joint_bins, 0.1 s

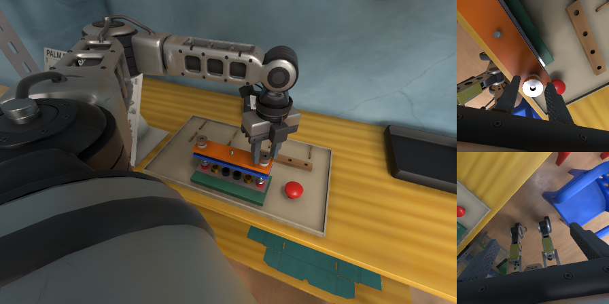R joints 114 31 -90 102 -67 97 -107, 393 -91 332, 0 0 -100, 0 -100 0, 110. L joints 85 71 -89 120 86 -87 123, 370 294 151, 0 0 -100, 96 -28 0, 39. Torso joints 413. Base. Head 53 45. Camera 89 65 509, 43 57 -70, 80 -60 0

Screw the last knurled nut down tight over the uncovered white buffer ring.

128 128 128 128 128 128 128 255 127 129 128 127 129 129 155 42 129 128 128 128 128 128
